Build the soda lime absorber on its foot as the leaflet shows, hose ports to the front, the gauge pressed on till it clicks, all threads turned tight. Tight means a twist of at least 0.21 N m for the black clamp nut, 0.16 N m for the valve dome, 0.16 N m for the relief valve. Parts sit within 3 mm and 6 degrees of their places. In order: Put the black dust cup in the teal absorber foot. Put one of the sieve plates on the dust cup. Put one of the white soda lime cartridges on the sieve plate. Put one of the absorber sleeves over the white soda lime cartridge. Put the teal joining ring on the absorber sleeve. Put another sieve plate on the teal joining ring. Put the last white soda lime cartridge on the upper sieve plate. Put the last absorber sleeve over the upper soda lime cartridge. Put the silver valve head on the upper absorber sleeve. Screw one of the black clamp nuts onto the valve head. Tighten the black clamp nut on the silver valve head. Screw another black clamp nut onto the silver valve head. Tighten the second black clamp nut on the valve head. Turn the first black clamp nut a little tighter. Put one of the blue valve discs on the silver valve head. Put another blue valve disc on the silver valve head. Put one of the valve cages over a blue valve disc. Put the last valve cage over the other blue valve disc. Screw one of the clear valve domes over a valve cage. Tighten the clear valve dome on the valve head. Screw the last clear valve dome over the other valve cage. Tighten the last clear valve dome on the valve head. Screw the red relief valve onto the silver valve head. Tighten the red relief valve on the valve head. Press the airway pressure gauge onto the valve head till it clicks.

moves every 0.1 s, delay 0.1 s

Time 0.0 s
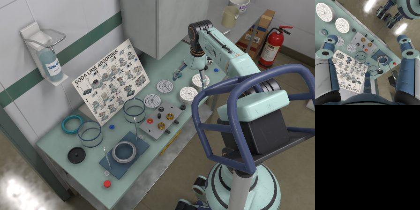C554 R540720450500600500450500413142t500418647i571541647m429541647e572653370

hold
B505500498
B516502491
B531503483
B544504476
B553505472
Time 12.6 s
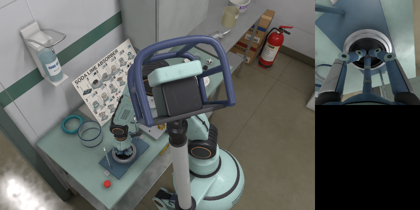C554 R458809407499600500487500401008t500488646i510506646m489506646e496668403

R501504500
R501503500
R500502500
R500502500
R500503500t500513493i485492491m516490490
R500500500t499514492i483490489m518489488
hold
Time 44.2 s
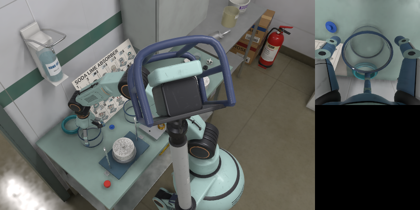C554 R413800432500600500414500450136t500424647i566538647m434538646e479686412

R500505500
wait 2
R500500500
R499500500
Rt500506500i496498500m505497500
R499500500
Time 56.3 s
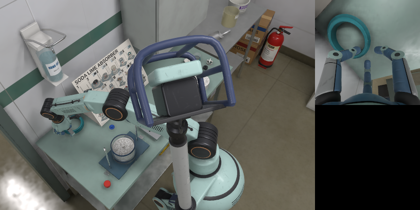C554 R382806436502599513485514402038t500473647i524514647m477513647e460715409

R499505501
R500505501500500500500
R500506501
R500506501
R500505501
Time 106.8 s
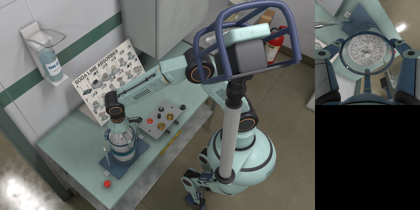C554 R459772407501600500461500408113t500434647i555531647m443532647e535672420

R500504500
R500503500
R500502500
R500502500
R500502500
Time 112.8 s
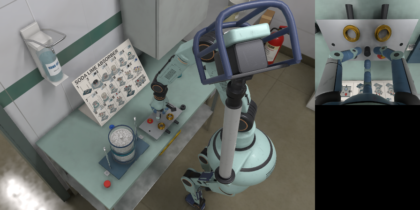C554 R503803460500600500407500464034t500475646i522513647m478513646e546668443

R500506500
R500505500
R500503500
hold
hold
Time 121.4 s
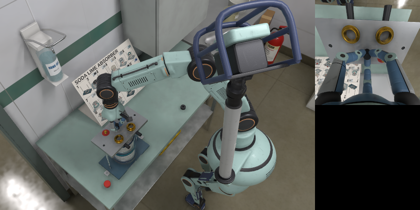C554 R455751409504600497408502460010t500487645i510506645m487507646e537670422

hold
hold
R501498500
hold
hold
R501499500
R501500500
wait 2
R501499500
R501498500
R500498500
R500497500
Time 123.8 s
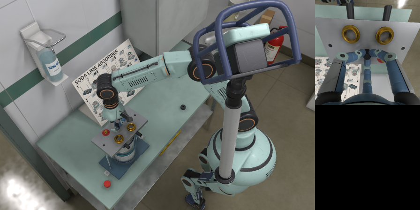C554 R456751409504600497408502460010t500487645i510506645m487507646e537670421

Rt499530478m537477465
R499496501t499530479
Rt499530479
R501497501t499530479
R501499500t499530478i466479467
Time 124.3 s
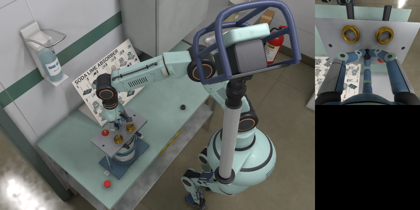C554 R455751409504600497408502460010t500486645i510506645m487507646e537670421

R501500500t499530478
R501501500t499530478
R500501500t499530478
R500500500t499530478
R501500500t499530478
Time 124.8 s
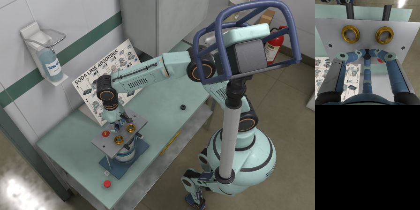C554 R455753409504600497408502460010t500486645i510506645m487507646e536670421

R501501500t499531478
R501501500t499531478
R501501500t499531478
R501501500t499531478
R500500500t499531478
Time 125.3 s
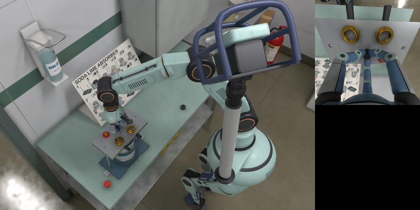C554 R456755409504600497408502460010t500486645i510506645m487507646e536671421

R500500500t499531478
R501501500t499531478
R501501500t499531478
R501501500t499531478
R501501500t499531478
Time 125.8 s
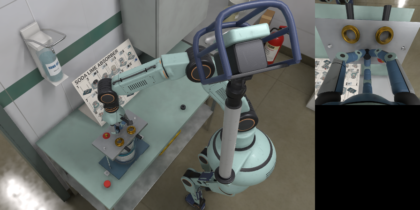C554 R456757409504600497408502460010t500486645i510506645m487507646e536671421

R501501500t499531478
R501500500t499531478
R501501500t499531478
R500501500t499531478
R500501500t498531478
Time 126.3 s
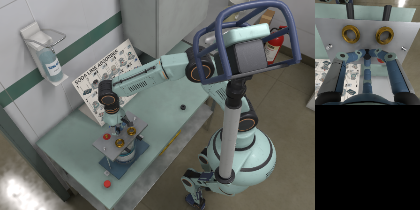C554 R456759409504600497408502460010t500486645i510506645m487507646e535671421

R501501500t498531478
R501500500t498531478
R501501500t498531478i466480468
R501502500t498531478
Rt498530478
Rt498530478
R501501500501500500500t498530478
Rt498530478
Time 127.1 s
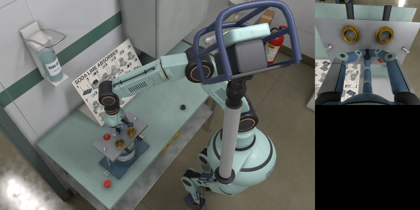C554 R456760409503600497408502460010t500487645i510506645m487507646e535671421

R500501500t498530478
R500500500t498530478
Rt498530478
Rt498530478
Rt498530478
R500499500t498530478
Rt498530478
Rt498531478
R500497500t498530478
Rt498530478
Rt498531478
Rt498531478
Rt498531478
R500500500t499521487i476485482m527483480
Rt500505498i494496497m507495497
Rt500499500i501501500m499501500
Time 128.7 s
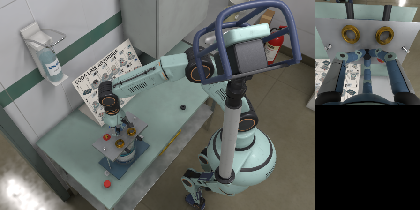C554 R456760409503600498408502460012t500486646i511506646m487507646e535671421

Rt500497500i503502500m497502500
Rt500494500i507504500m494503500
Rt500491500i509505500m493504500
Rt500494500i507504500m495503500
hold
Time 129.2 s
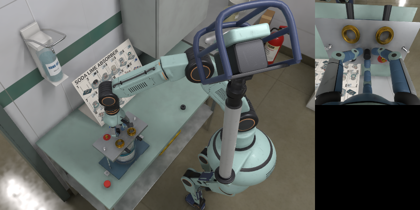C554 R456760409503600498408502460030t500476646i520511646m480511647e535672421

R500497500
R500489500t500500501
R501482500t500493501i505503501m495503500
R502480502
R505482506t500495500
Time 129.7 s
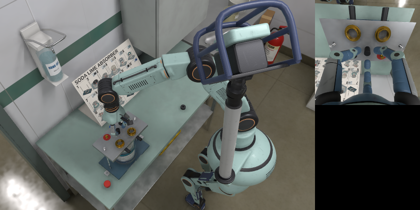C554 R456753409503600498408502460041t500471647i524514647m476514647e537670421

R509488511i502501500
R515493518m499501500
R522497525500501500500
R528502532
R532506536501502500500
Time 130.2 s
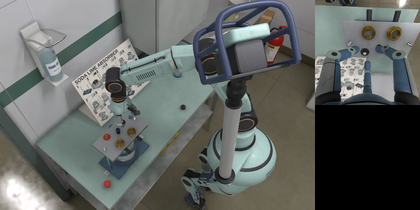C554 R466750420503600497408502461044t500470647i526515647m474515647e547664426

R534509539501502500500
R534511540
R533512540501502500500
R533513540
R533513540501502500500
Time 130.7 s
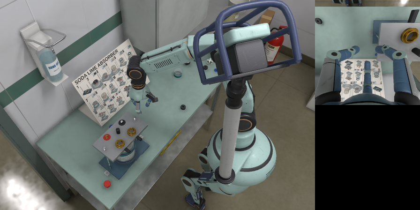C554 R485757442502600498407501464045t500470647i526515647m474515647e561658431

R533514540501503500500
R532515539501503499500
R531516540501503499500
R531516541501503500500
R532516540501503500500
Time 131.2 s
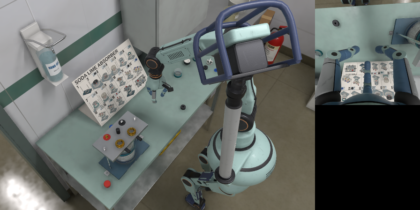C554 R502765464502600498405501470045t500470647i526515647m474515647e568657434

R532516540501503500500
R531517540501503500500
R532517541501503500500
R532517541
R532517540501502499500
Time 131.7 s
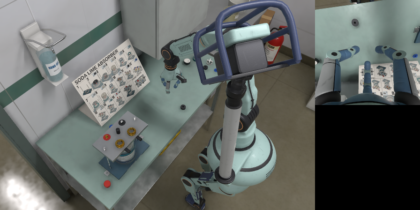C554 R520774486501600498403500474045t500470647i526515647m474515647e568658440

R532517540501503499500
R531517540501503500500
R531517540502503500500
R531518540501503500500
R531518541501503500500
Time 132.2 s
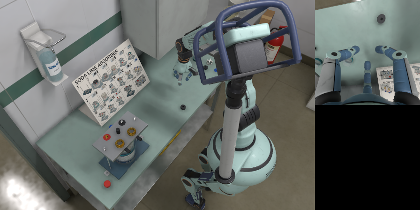C554 R538784507500600499402500480045t500470647i526515647m474515647e567662452

R531518541501503499500
R532518541501502499500
R532518541501502500500
R531517541501502500500
R531517541501502500500
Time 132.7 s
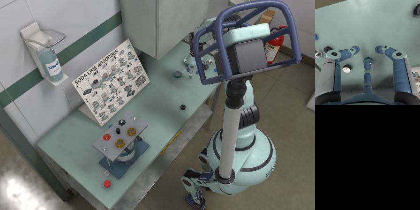C554 R555793529500600499401500484045t500469647i526515647m474515647e569671469

R531516540501502500500
R532516541
R530516539501501499500
R528516536
R524516531501501500500
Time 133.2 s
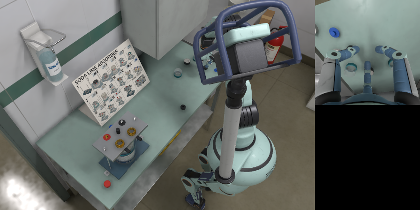C554 R573802550500600499401500486045t500469647i526515647m474515647e575683486

R519515525
R513515518
R507512510
R503506504
hold
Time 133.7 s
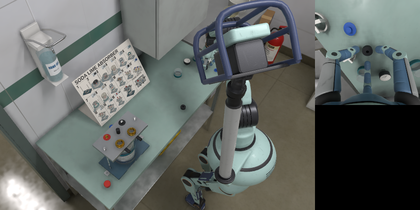C554 R579808559500600499401499487045t500469647i526515647m474515647e579690493

R500500500
hold
hold
hold
R499500500
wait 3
R500501500
R499503499
R499505499501500499500
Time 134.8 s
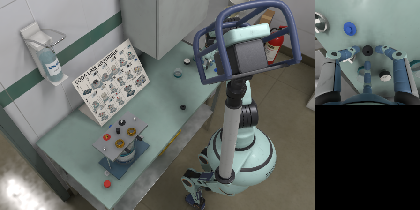C554 R579809559500600500401500487045t500469647i526515647m474515647e579691493

R499505500
R499505500
R500506500
R500506500
R500506500
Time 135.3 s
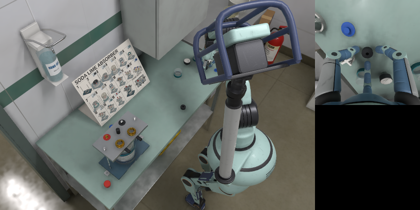C554 R579812559501600501401501487045t500469647i526515647m474515647e578692494

R500506500
hold
hold
hold
Rt500505500i495497500m504498500
hold
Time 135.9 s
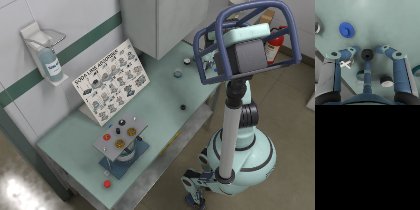C554 R579813559501600501401501487044t500470647i526515647m474515647e578693495

Rt500505500i495497500m504498500
Rt500505500i495497500m504497500
Rt500505500i495497500m504497500
Rt500505500i495497500m504497500
Rt500505500i495497500m505498500
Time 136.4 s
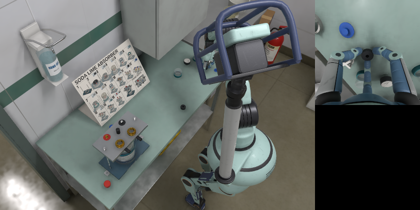C554 R579813559501600501401501487028t500478647i518511647m480511647e578693495

Rt500504498i495497497m505498498
Rt500511494i485491491m515492492
Rt500519490i476486484m524486485
Rt500521489i473485482m526485483
Rt500518491i476487485m522486486
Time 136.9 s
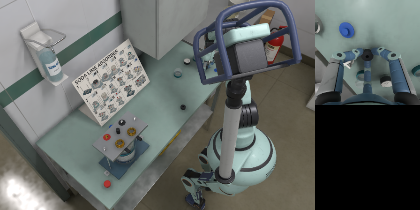C554 R579813559501600501401501487023t500480646i517509646m482511646e578693495

Rt500514494i481490490m517489491
hold
hold
R500491499i481490489
R499482498
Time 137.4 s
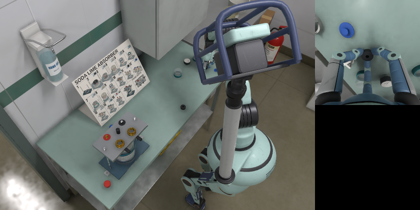C554 R579813559501600500401501487024t500480646i517509646m482511646e578692494

R495479493500498500500
R490480488500496500500
R483480479499492500500
R477481471499487500500
R473482465500483500500
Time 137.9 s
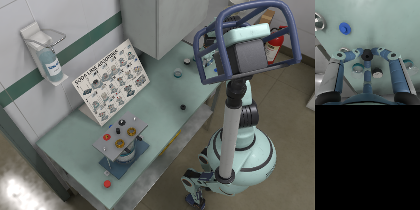C554 R573802551501600500402501478024t500480646i517509646m482510646e575681484

R470483461500481500500t500516492i478489487m519487488
R469483460499480500500t500515493i480490489m517488490
R468482459499478500500t500516492i478489488m519487489
R469481459499475500500t500518491i476488486m522486487
R469481460499473500500t500520489i474486483m525485484
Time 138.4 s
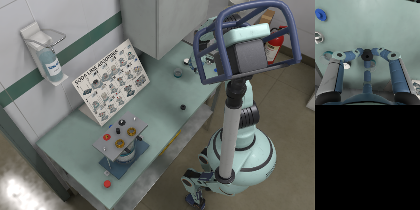C554 R556792530501600501418501442023t500480646i516509646m482510646e569669466

R469480460499471501500
R469480460499469501500
R469480461499468500500
R468480460499468500500
R469482460499469500500
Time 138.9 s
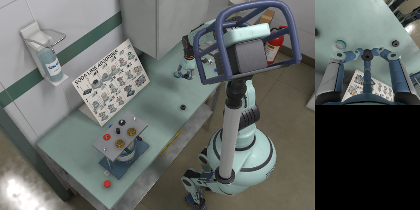C554 R539781508500600501463501407023t500481646i516510646m482510646e568660448

R469482460499468500500
R468483460499468500500
R468482459498469500500
R468482459498469500500
R468481460499469501500
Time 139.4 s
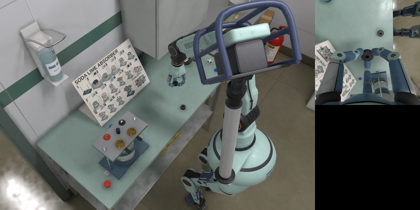C554 R522772485501600501522500402023t500481646i516510646m482510646e571656436

R469480461499470501500
R469479461499470501500
R468479460499470500500
R468479461499472500500
R468480461499474500500
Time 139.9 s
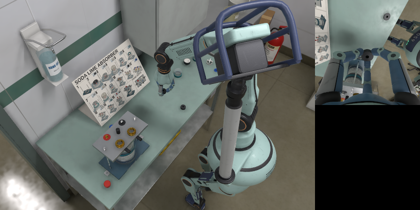C554 R505761464500600501571500430023t500481646i516510646m482510646e572655431

R467482459499476501500
R467485459499480501500
R467488458499482500500
R467492459499485500500
R469496461499488500500
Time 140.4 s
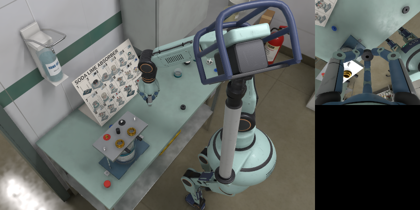C554 R487752441500600501593500464023t500481646i516510646m482510646e565657430

R473499466499492500500
R478503473499495501500
R485507482
R491509489t500517492i478487486m522487486
R496506495t500513494i482489490m518490490
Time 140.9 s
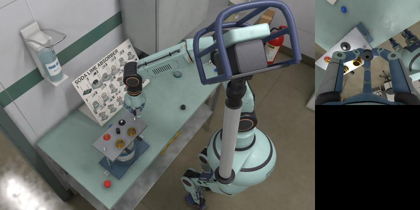C554 R475753427500600501597500475023t500481646i516510646m482510646e556660428

hold
R500500500
hold
hold
R499502501
R498504502
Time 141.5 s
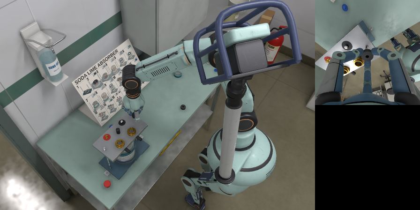C554 R475754426499600500597501475023t500480646i517509646m482511646e555660428

R498505503
R499505502
R500505501
R500505500
R500506500
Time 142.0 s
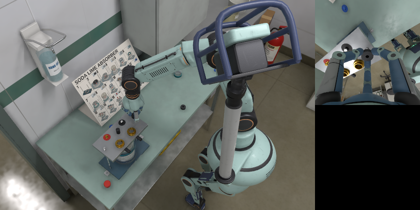C554 R474757427499600500597501475023t500480646i517509646m482511646e554661428

R500506500i481491489m517488490
R500506500t500515493i480490488m518488489
R500506500t500514494i481491489m517489490
R500505500
R500503500i482490490
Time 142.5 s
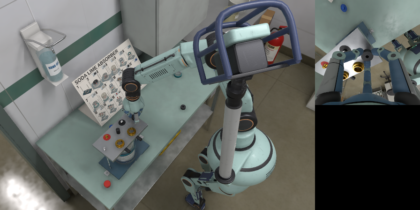C554 R474760427499600500597501475023t500480646i516509646m482510646e552661428

R500502500
R500502501
R500502501
R500502501t500516492i480488488m521488488
R500503501t500518491i477487486m523486486
